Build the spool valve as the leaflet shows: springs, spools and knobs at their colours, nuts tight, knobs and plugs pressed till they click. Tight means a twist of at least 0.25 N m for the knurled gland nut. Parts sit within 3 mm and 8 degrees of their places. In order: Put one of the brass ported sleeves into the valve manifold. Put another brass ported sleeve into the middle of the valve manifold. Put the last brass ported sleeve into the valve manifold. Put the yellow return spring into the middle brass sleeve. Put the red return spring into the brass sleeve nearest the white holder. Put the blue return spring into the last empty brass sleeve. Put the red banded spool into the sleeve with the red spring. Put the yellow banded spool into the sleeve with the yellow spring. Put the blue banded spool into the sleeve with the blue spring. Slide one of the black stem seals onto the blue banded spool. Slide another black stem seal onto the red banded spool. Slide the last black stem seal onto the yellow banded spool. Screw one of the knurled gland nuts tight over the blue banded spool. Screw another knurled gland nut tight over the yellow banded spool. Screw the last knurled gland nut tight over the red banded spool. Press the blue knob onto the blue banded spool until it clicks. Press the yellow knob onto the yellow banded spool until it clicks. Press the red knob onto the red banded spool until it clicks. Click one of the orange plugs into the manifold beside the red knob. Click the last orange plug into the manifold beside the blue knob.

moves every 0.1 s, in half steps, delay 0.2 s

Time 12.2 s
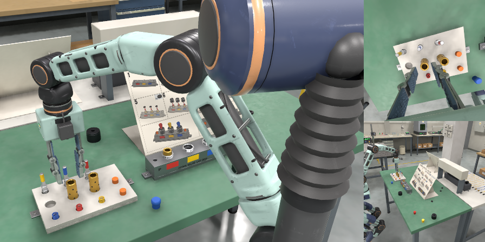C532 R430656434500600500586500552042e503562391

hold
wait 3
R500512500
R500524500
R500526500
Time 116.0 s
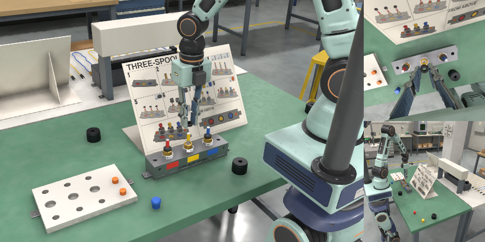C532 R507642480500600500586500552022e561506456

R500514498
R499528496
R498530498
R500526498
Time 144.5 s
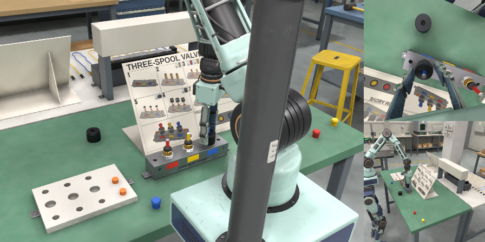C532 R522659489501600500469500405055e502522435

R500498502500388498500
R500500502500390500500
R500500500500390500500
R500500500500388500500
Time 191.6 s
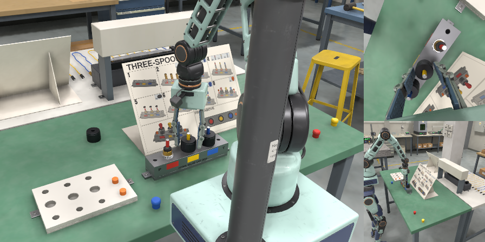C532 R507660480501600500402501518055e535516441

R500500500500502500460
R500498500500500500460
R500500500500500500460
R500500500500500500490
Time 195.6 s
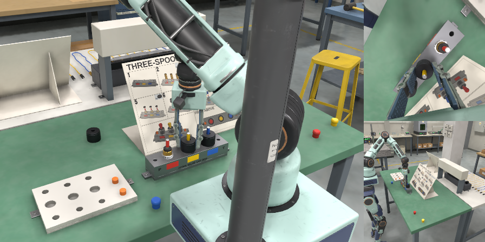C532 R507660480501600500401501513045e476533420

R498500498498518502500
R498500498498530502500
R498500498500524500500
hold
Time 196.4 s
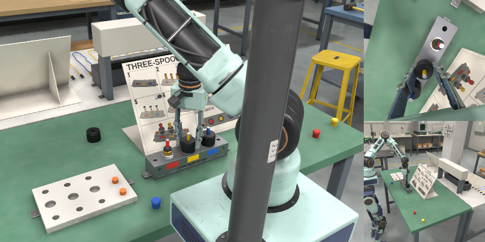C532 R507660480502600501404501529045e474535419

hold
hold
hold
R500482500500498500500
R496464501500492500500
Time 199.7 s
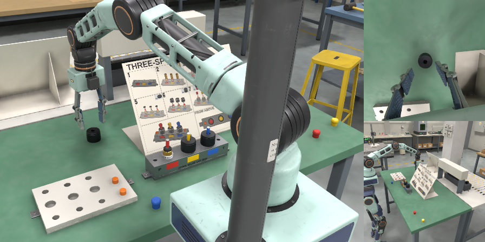C532 R428662509500600499572500569064e478559446

hold
hold
R497518503
R499536506
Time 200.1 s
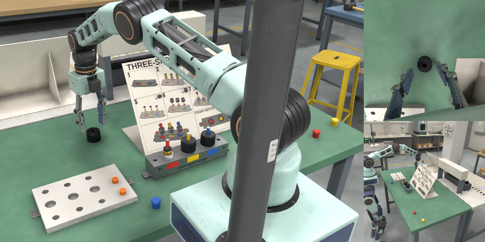C532 R428664510500600500569500572064e478559446

R499540504
R500530502
R500520500
R500512500
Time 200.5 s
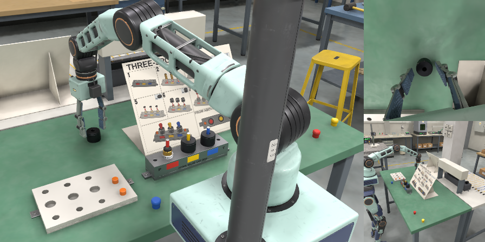C532 R428670511500600500569500572064e477565447

R500504500
R500502500
hold
R500500500500500500460
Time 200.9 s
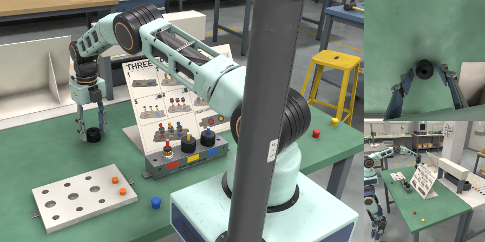C532 R428673510500600500569500572064e477565448

R500500500500500500460
R500500500500500500460
R500502500500500500460
R500500500500500500460
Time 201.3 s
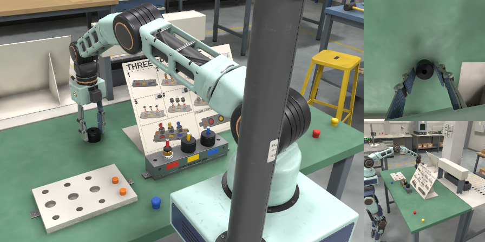C532 R428673510500600500569500572048e477566448

R500500500500500500490
R500500500500500500490
R500500500500500500490
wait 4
R500484498500498500500
R503466495500492500500
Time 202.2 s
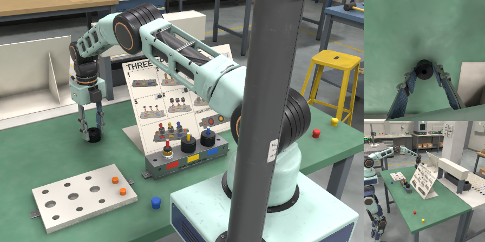C532 R428673510500600500569500572044e477566448

R507448485500472500500
R516442473500452500500
R525444462500432500500
R529448453500414500500e528420476
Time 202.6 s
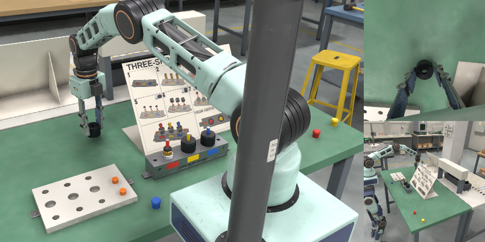C532 R429665508500600500558500581044e478559446

R530452449500406498500
R530454447500406498500
R532454450498408498500
R532454450498408498500
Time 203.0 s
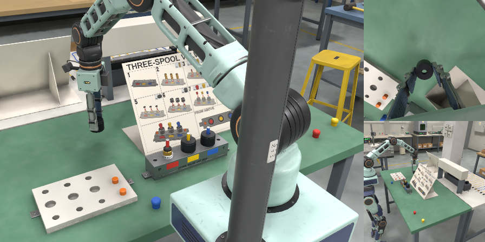C532 R435654498499600501498499600044e484542441

R530454449498408498500
R527456453498414498500
R522466464500430500500
R516476473500450500500
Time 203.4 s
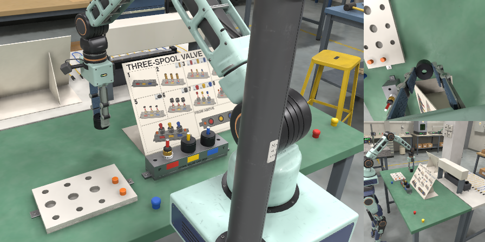C532 R442645487500600500435500576044e495528437

R507488487498474500500
R501496496
hold
hold
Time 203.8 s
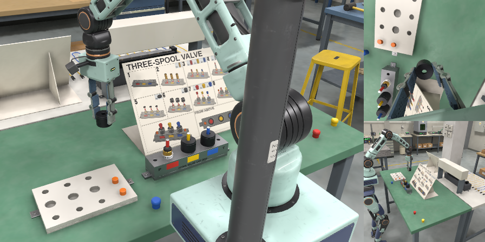C532 R444640482500600500414500551044e501522434

hold
B498496500
B494491500
B489484500
B485478500
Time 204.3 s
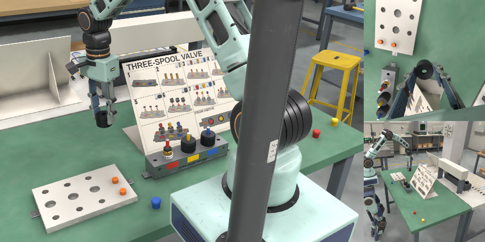C532 R445641482500600500414500552044e501522435

B482473500
B480470500
B478467500
B477466500
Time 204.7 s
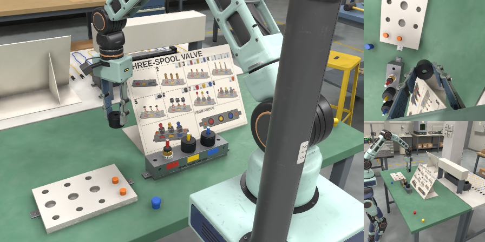C532 R455640482500600500414500552044e512522434

B477466500
R500498500 B478467500
B480470500
B483474500
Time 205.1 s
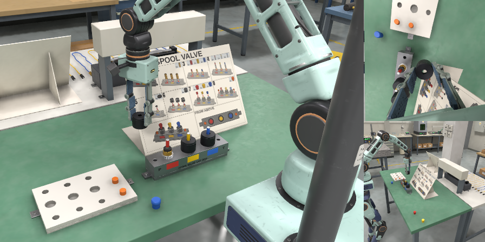C532 R473640481500600500414500552044e530522433

B486479500
B490485500
B494491499
hold
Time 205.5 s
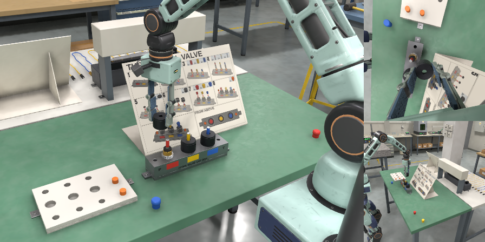C532 R488640480499600500414500552044e544522432

R498500500500500498500
hold
hold
hold
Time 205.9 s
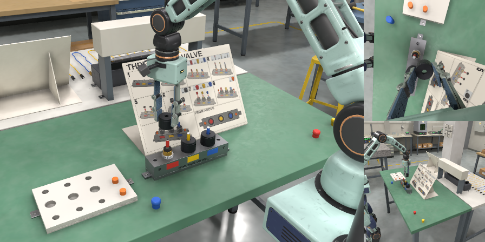C532 R490640480500600500415500552044e547522432

R500482500500498500500
R500466498500494500500
R501460494500476500500
R502468490500454500500
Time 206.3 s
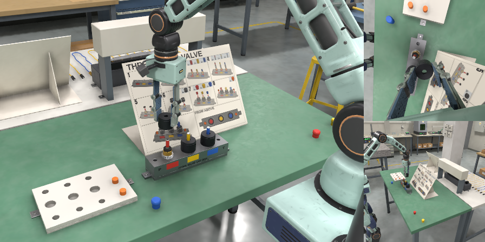C532 R490639480500600500414500551044e547522432

R503486486500430500500
R502502482500414500500
R502510480500406500500
R502512480500406500500
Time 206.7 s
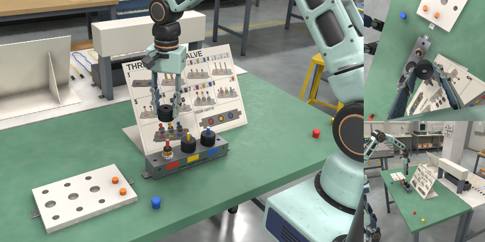C532 R490633478500600500402500521044e551519431

R502512480500406500500
R504512480500406500500
R504514480500410500500e523508524
R502520482500420500500e529516537
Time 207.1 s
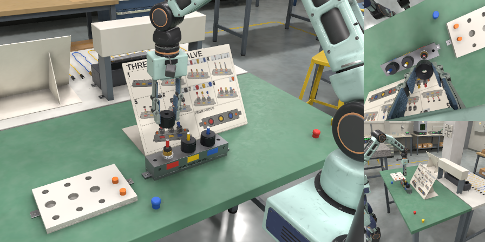C532 R491636474500600500412500452044e555519434

R500522490500446502500e527524543
R501522494500470502500e524526540
R500512498500486500500e513516523
R500502498500496500500
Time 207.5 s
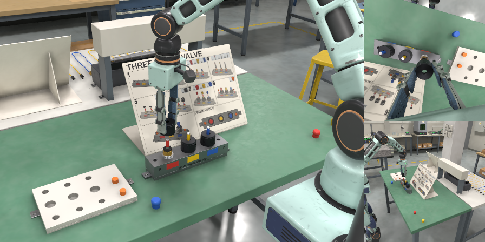C532 R491640471500600500453500412044e560522441

hold
hold
R502514500500500498500e501512513
R502528500e503524525
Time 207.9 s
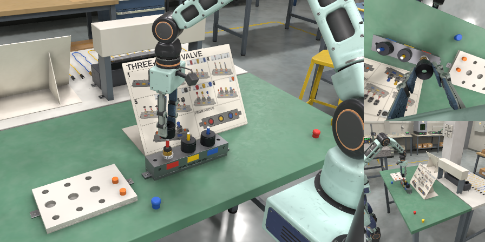C532 R491641470499600500458500409044e562524444

R502540502e501532531
R502544500e501534531
R500536498
R498526500
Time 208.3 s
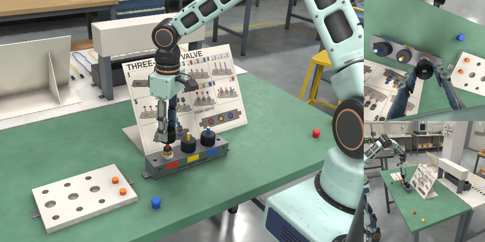C532 R492647471501600500458500409044e562529448

R500524500
R500528500
R500524500
R500516500
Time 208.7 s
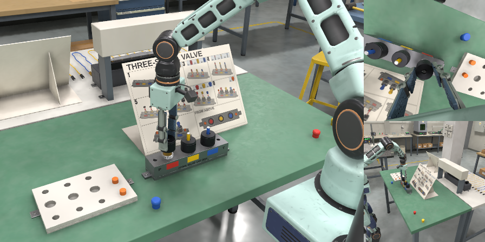C532 R492654470500600500458500409044e561533452

R500508500
hold
hold
R500504500500546500500
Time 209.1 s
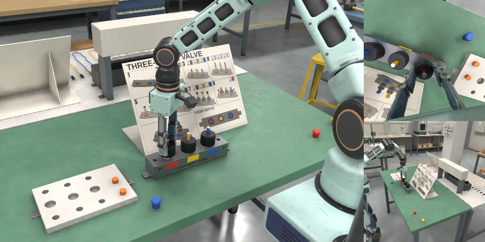C532 R492658470500600500458500409044e560535453

R500504500500592500500
R500504500500608500500
R500502500498610500500
R500502500498612500500
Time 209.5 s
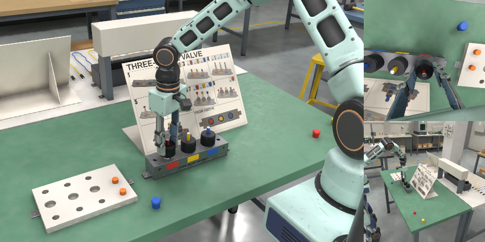C532 R492658470500600500431500428044e558533450

R500502500500612500500
R500502500500610500500
R500502500500610500500
R500502500500610500500
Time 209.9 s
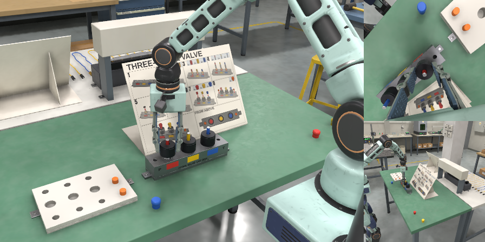C532 R492658470500600499400500503044e552530445

R500502500500608500500
R498502500500608500500
R498502500500610500500
R498502500500610500500
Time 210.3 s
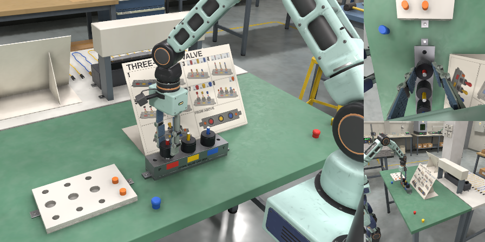C532 R492658470500600499434500575044e547527439

R498502500500612500500
R498502500500610500500
R498502500500608502500
R498502500498608502500
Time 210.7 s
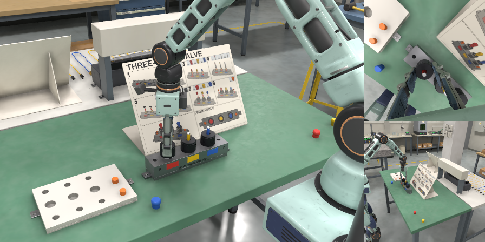C532 R492658470500600500512500599044e541526433

R498502500498610502500
R498502500498610502500
R498502500500610502500
R498502500500608502500
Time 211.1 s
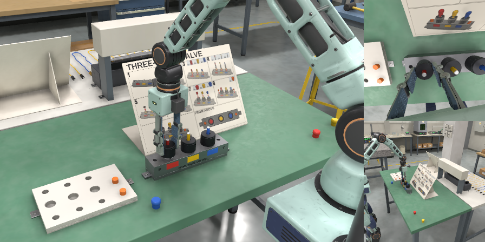C532 R492658470500600500581500559044e536525426

R498502500500610502500
R498502500500610502500
R498502500500610502500
R498502500500610502500
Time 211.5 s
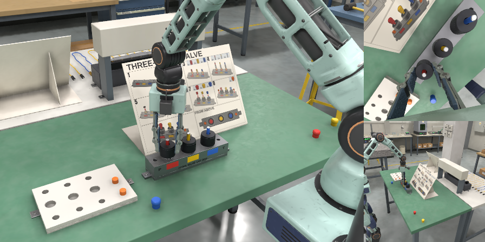C532 R492658470500600501598500480044e530526420

R498502500500610502500
R498502500500608500500
R498502500498610500500
R498502498498610500500
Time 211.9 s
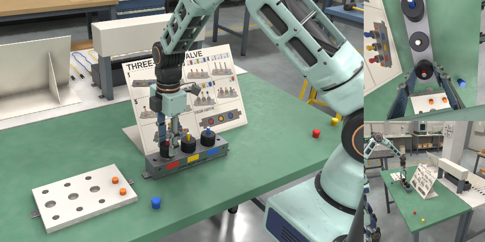C532 R492658471500600500551500414044e524528414

R498502498498608500500
R498502498498610500500
R498502498498604500500e472524471
R498502498500564502500
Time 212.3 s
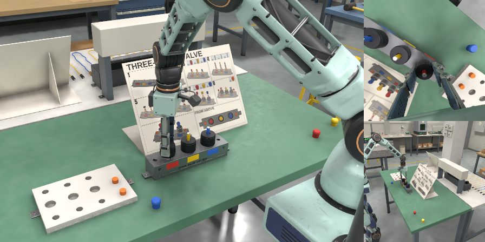C532 R492658471500600500471500404044e519532408

R498502498500522500500
hold
hold
R498502498498498500511
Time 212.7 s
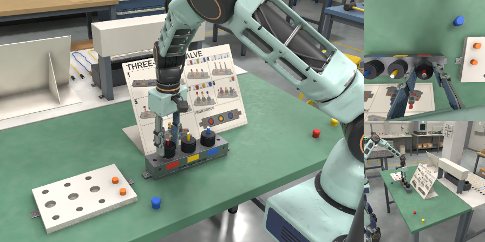C532 R492658471500600501429501430044e515535404

hold
hold
hold
R502500502500492500500
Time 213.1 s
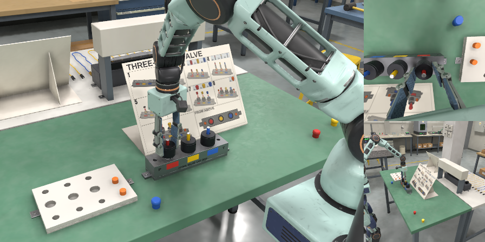C532 R491659470501600500429500430051e515535404

R502500500500452500500
R502500500500412500500
R500500500500394500500
R500500502502390500500
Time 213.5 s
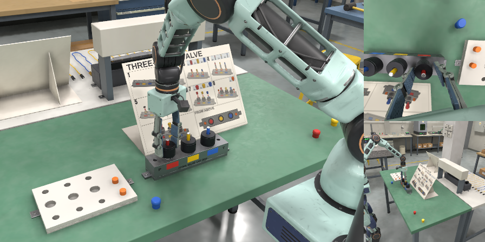C532 R492659470501600500440500420055e516534405

R500500500502390500500
R500498500500388500500
R500500500500388500500
R500500500500388500500
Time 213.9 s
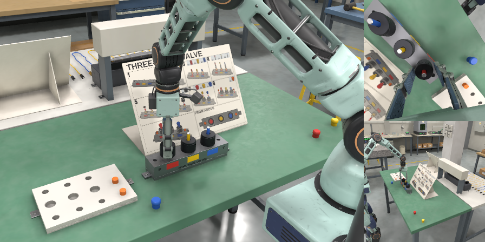C532 R492659470500600501518501402055e521530411

R500500500500390500500
R500498500500390500500
R500500500500392500500
R500500500500390500500
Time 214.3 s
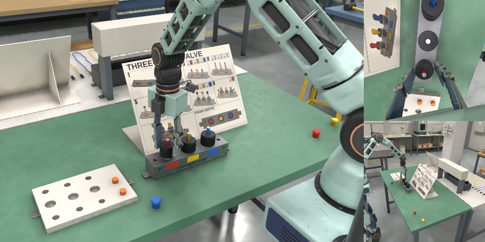C532 R492659470500600500586500448055e527527418

R500500500500390500500
R500500500502388500500
R502500500502390500500
R502500500500390500500
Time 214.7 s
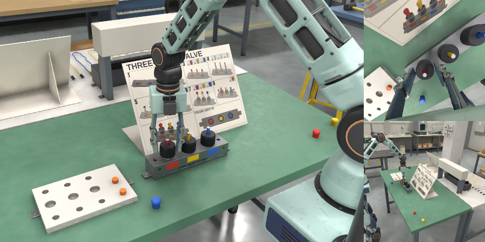C532 R492659470500600500592500538055e535526426

R500500500500388500500
R500500500500392500500
R500500500500390498500
R500500500500390498500
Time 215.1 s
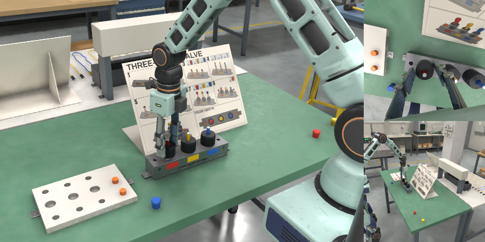C532 R492659470499600500533500594055e541526432

R500500500500388500500
R502500500500390500500
R502502500500390500500
R500502500500390500500
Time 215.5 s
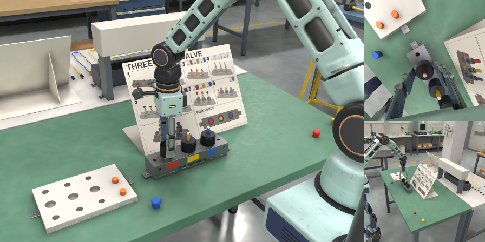C532 R492659470500600499461500592055e545527437

R500500500500390500500
R500500500500390500500
R500500500500390500500
R500500500500390500500e520512521
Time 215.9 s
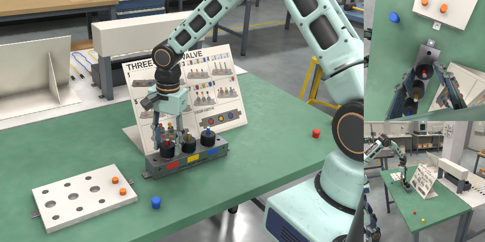C532 R492659470500600499406500534055e551529443

R500500500500390500500
R500502500502398500500
R502500500502436500500
R500500498500478500500
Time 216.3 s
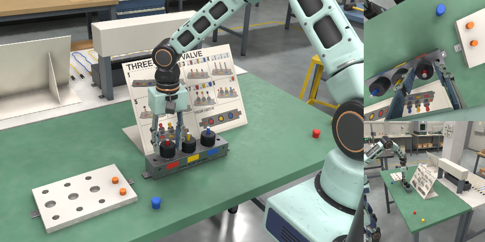C532 R492659470501600499412500452055e556532449

hold
R498500500500502500460
R500500500500500500460
R500500500500500500460
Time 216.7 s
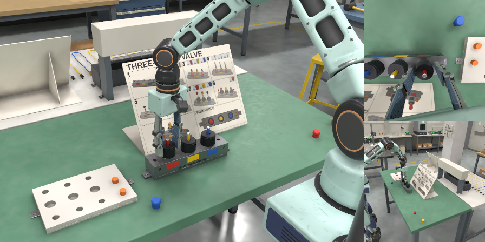C532 R492659470500600500429500429055e557533450

R500500500500500500460
R500500500500500500490
R500500500500500500490
R500500500500508500490
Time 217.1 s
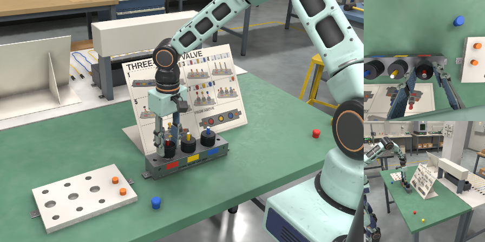C532 R492659470500600500429500429044e557533450

R500500500500548500500
R500500500498588500500
R500500500498606502500
R500500500500612502500
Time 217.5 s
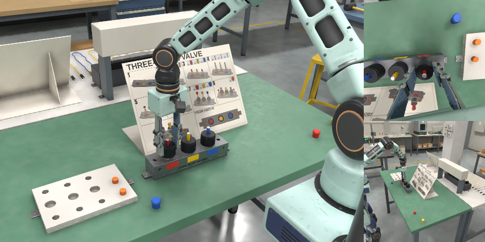C532 R492659470501600500419501441044e556533449

R500500500500610500500
R500500500500612500500
R500500500500612500500
R500500500500610500500
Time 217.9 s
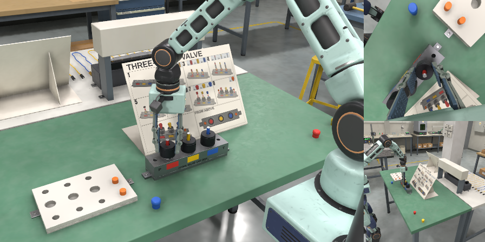C532 R492659470500600499402500518044e551530444

R500500500500610500500
R500500500500612500500
R500500500500612500500
R500500500500612500500
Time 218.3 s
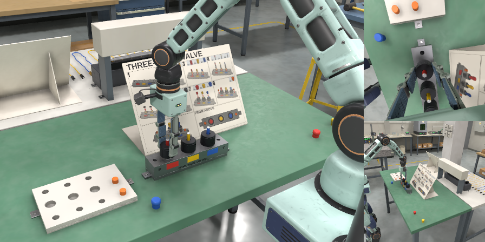C532 R492659470500600499448501585044e546527438

R500500500500610500500
R500500500500608500500
R500500500498610500500
R500500500498612502500
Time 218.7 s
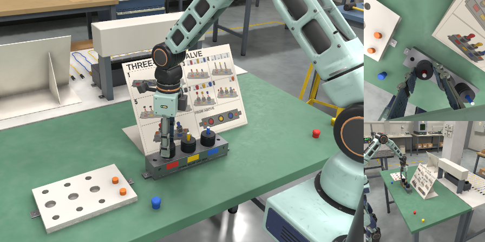C532 R492659470499600500529500596044e540526431

R500500500500612502500
R500500500500610502500
R500500500498608502500
R500500500498610502500
